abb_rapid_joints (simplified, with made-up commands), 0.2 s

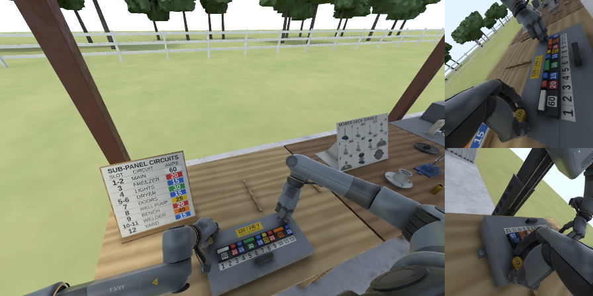R joints 13 70 -26 94 104 -92 -113, 402 -390 74, 1 1 -100, -59 81 0, 32, tips 17 23 123, 26 71 125, 6 71 125, -13 41 67. L joints 40 41 -84 120 13 -56 55, 395 -59 75, 0 -1 -100, -68 73 0, 31, tips 17 -23 123, 26 -71 125, 6 -71 124, -13 -40 67. Torso joints 800. Base. Camera 133 -26 708, 76 -24 -61, -30 -95 0
T_ROB_R: MoveAbsJ [12.5,69.5,-26.3,94.3,104.1,-91.7,-112.9], v10, fine, tool0;
T_ROB_R: g_MoveTo 31.6;
T_ROB_R: Set_thumb [16.9,22.8,123.4];
T_ROB_R: Set_index [25.7,71.1,125.1];
T_ROB_R: Set_middle [5.6,70.6,124.9];
T_ROB_R: Set_ring [-13.1,40.5,66.5];
T_ROB_L: MoveAbsJ [40.4,40.9,-84.4,120.0,12.9,-55.8,55.4], v10, fine, tool0;
T_ROB_L: g_MoveTo 31.4;
T_ROB_L: Set_thumb [17.3,-22.8,123.3];
T_ROB_L: Set_index [25.7,-70.8,124.6];
T_ROB_L: Set_middle [5.6,-70.6,124.4];
T_ROB_L: Set_ring [-13.1,-39.9,66.6];
Set_torso [799.9];
Set_base [0.0,0.0,0.0];

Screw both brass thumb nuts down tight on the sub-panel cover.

T_ROB_R: MoveAbsJ [21.0,67.3,-35.4,94.2,96.5,-102.3,-129.6], v200, fine, tool0;
T_ROB_R: g_MoveTo 31.5;
T_ROB_R: Set_thumb [16.8,22.5,123.4];
T_ROB_R: Set_index [26.1,71.8,125.1];
T_ROB_R: Set_middle [5.6,70.6,124.8];
T_ROB_R: Set_ring [-13.3,40.4,65.8];
T_ROB_L: MoveAbsJ [34.2,32.9,-82.3,117.9,1.4,-74.6,73.9], v200, fine, tool0;
T_ROB_L: g_MoveTo 31.8;
T_ROB_L: Set_thumb [17.3,-22.9,123.3];
T_ROB_L: Set_index [25.2,-70.9,124.6];
T_ROB_L: Set_middle [5.6,-70.7,124.4];
T_ROB_L: Set_ring [-13.2,-39.9,66.7];
Set_torso [798.5];
